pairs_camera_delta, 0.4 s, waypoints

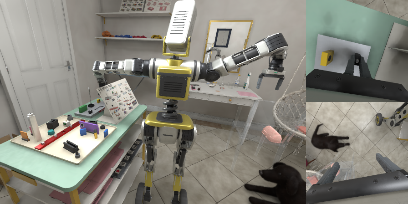R 786 -99 938, -4 93 37, -99 -9 11, 110. L -459 -7 1342, 1 84 55, 96 14 -24, 15. Base. Camera 560, 4 -93 -37

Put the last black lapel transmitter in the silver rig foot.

R: position x=+0 y=+0 z=+0 | L: position x=+0 y=+2 z=+0 rotation rx=+0.1 ry=+0.1 rz=+0.2 grip=-15 | base forward=+0 left=+0 turn_left=+0.0
